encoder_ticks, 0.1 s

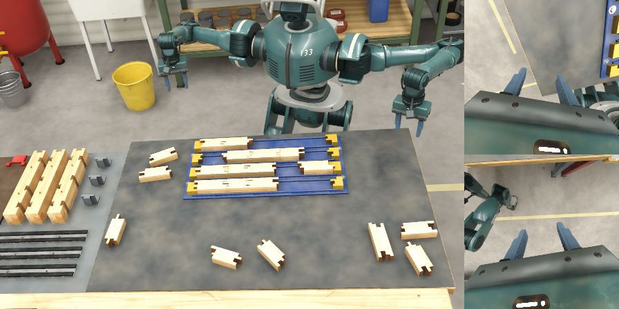R joints 114 114 -90 131 -82 113 -13, 220 -451 159, 1 0 -100, 53 -85 1, 59. L joints 89 115 -72 131 -78 102 9, 221 448 157, 0 0 -100, -14 -99 0, 59. Torso joints 364. Base. Camera 1599 593 1332, -63 -38 -68, -42 90 -12
3349,3341,1029,3540,1111,3336,1900,59,3064,3357,1224,3543,1156,3213,2154,59,364,0,0,2048

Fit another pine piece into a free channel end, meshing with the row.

3349,3338,1029,3539,1111,3335,1902,59,3055,3325,1211,3502,1136,3190,2103,59,364,0,0,2048
